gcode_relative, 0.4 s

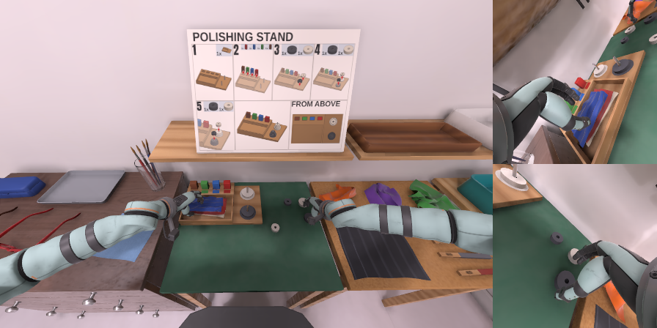R 477 -251 39, 0 9 -100, 100 0 0, 65, tips 12 1 105, 18 78 105, 3 78 105. L 458 180 118, 22 -13 -97, -84 48 -26, 36, tips 13 -15 105, 18 -63 105, 3 -64 105. Base. Head 0 37. Camera 141 0 641, 72 0 -69, 0 -100 0

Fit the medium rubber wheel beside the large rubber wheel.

T1 G91 G1 X-4.9 Y-8.8 Z-3.4 A0.0 B0.0 C0.0 S64.9
